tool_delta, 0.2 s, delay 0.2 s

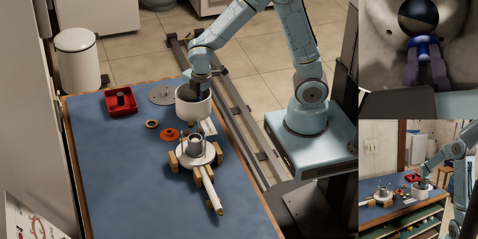R 39 1243 1663, 0 100 0, -70 0 72, 14. Camera 2172, -2 62 78, 100 3 0

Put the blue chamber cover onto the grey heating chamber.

R504498434500500500486
